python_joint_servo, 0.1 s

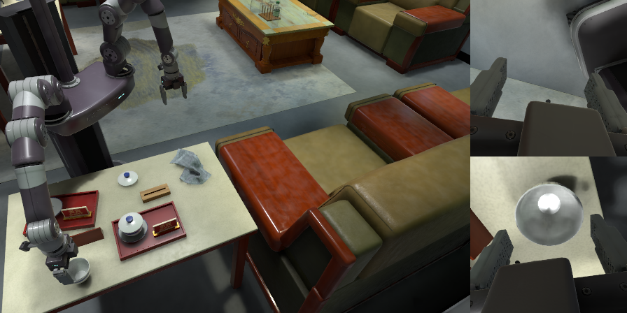R joints 46 62 27 46 0 46 -83, 418 -561 705, -1 1 -100, 60 -80 -1, 94. L joints 17 10 29 129 1 11 -50, 295 261 825, 1 0 -100, -53 -85 -1, 94. Torso joints 625. Base. Camera 1052 -754 1692, -27 65 -71, 90 43 5
right.servo_j([0.806, 1.078, 0.465, 0.799, 0.001, 0.809, -1.448])
right.gripper.move(0.094)
left.servo_j([0.304, 0.174, 0.504, 2.257, 0.016, 0.196, -0.878])
left.gripper.move(0.094)
torso.move(0.625)
base.move(0.000, 0.000, 0.000)

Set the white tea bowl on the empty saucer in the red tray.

right.servo_j([0.790, 1.122, 0.451, 0.770, 0.003, 0.805, -1.432])
